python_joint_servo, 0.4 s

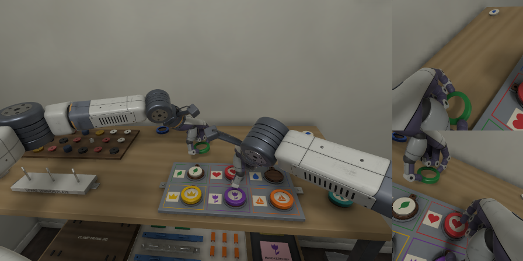R joints 96 62 -94 122 65 -61 71, 528 -184 47, -1 25 -97, 100 2 0, 35, tips 16 12 112, 15 81 112, 7 44 74, -9 40 65, -22 39 59. L joints 93 17 -93 81 74 -54 56, 636 -70 46, -9 -24 -97, -94 34 0, 31, tips 15 -15 108, 16 -79 109, 6 -44 67, -10 -41 60, -21 -41 54. Torso joints 568. Base. Camera 80 -226 458, 82 26 -51, 26 -96 -7
right.servo_j([1.671, 1.080, -1.642, 2.127, 1.131, -1.059, 1.239])
right.gripper.move(0.035)
right.move_thumb(0.016, 0.012, 0.112)
right.move_index(0.015, 0.081, 0.112)
right.move_middle(0.007, 0.044, 0.074)
right.move_ring(-0.009, 0.040, 0.065)
right.move_little(-0.022, 0.039, 0.059)
left.servo_j([1.625, 0.296, -1.614, 1.412, 1.287, -0.938, 0.972])
left.gripper.move(0.031)
left.move_thumb(0.015, -0.015, 0.108)
left.move_index(0.016, -0.079, 0.109)
left.move_middle(0.006, -0.044, 0.067)
left.move_ring(-0.010, -0.041, 0.060)
left.move_little(-0.021, -0.041, 0.054)
torso.move(0.568)
base.move(0.000, 0.000, 0.000)

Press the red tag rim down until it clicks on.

right.servo_j([1.638, 1.038, -1.632, 1.939, 1.338, -0.901, 0.837])
right.gripper.move(0.036)
right.move_thumb(0.016, 0.013, 0.112)
right.move_ring(-0.009, 0.040, 0.066)
right.move_little(-0.021, 0.039, 0.059)
left.servo_j([1.641, 0.396, -1.629, 1.751, 1.149, -1.015, 1.243])
left.gripper.move(0.016)
left.move_thumb(0.016, -0.018, 0.108)
left.move_index(0.016, -0.076, 0.108)
left.move_middle(0.006, -0.044, 0.066)
left.move_little(-0.021, -0.040, 0.055)
